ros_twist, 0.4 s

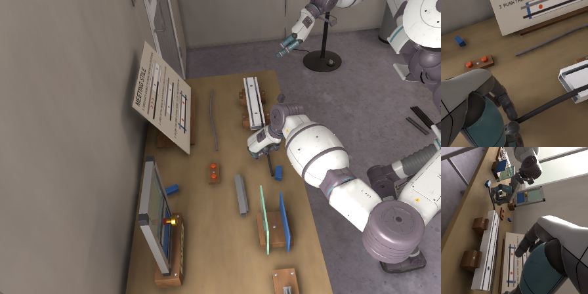R 575 -355 202, 69 -14 -71, 35 92 16, 47, tips 22 11 154, 22 104 155, 9 55 93. L 689 40 27, -27 -26 -93, -96 -4 29, 0, tips 25 -45 134, 28 -67 136, 9 -54 88. Base. Camera 810 964 1024, 3 -70 -71, -99 5 -10

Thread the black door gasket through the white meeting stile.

right_twist: {linear: {x: 0.000, y: 0.000, z: 0.000}, angular: {x: 0.00, y: 0.00, z: 0.00}}
right_gripper: {position: 0.048}
right_thumb: {thumb_x: 0.000, thumb_y: 0.000, thumb_z: 0.000}
right_index: {index_x: 0.000, index_y: 0.000, index_z: 0.000}
right_middle: {middle_x: 0.000, middle_y: 0.000, middle_z: 0.000}
left_twist: {linear: {x: 0.001, y: -0.034, z: 0.035}, angular: {x: 0.34, y: 0.00, z: 0.00}}
left_gripper: {position: 0.000}
left_thumb: {thumb_x: 0.000, thumb_y: 0.000, thumb_z: 0.000}
left_index: {index_x: 0.000, index_y: 0.000, index_z: 0.000}
left_middle: {middle_x: 0.000, middle_y: 0.000, middle_z: -0.013}
cmd_vel: {linear: {x: 0.000, y: 0.000}, angular: {z: 0.000}}
